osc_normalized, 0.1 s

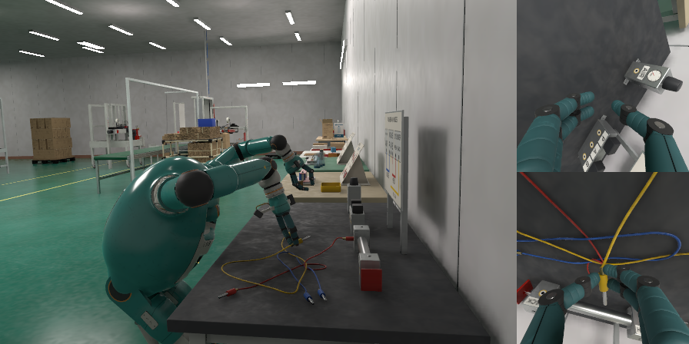R 473 -255 80, 36 -4 -93, -30 94 -15, 6, tips 0 -12 144, 12 8 146, -12 12 146. L 488 398 150, 53 19 -83, 70 45 55, 24, tips 0 21 145, 12 -20 147, -12 -20 147. Base. Camera 574 -1513 438, -16 98 -12, 99 16 -3

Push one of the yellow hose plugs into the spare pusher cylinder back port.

[0.065, -0.147, -0.018, -0.105, 0.025, -0.154, 1.00, 0.000, 0.000, 0.000, 0.000, 0.000, 0.000, 0.000, 0.000, 0.000, 0.000, 0.000, 0.000, 0.000, 0.000, 0.000, 0.61, 0.000, 0.000, 0.000, 0.000, 0.000, 0.000, 0.000, 0.000, 0.000, 0.000, 0.000, 0.000]
